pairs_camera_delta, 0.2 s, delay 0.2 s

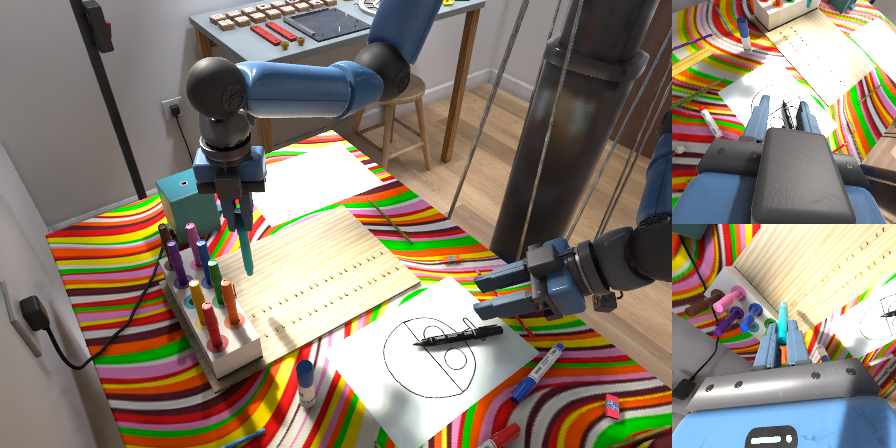R -150 -6 763, 0 74 68, 100 -3 4, 14. L 212 103 690, -77 33 55, 23 -66 72, 40. Base. Camera 711, 0 -74 -67

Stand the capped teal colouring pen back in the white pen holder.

R: position x=-52 y=+14 z=-25 rotation rx=+0.0 ry=-0.2 rz=+0.2 grip=-10 | L: position x=+73 y=+12 z=-71 rotation rx=-0.5 ry=-0.5 rz=-2.2
